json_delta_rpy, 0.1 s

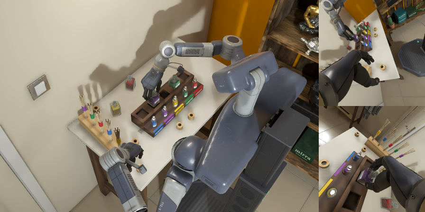R 482 -67 128, 0 0 -100, 0 100 0, 39, tips 15 18 124, 24 72 126, 6 72 125, -10 43 56, -22 42 50. L 303 260 147, 0 1 -100, -26 97 1, 55, tips 15 -12 125, 24 -82 126, 6 -82 125, -10 -40 66, -22 -39 59. Base. Camera -169 692 1382, 38 -47 -80, -77 -64 1

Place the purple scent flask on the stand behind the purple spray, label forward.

{"right": {"position": {"x": 0.6, "y": -0.8, "z": -2.7}, "grip": 0.26}}
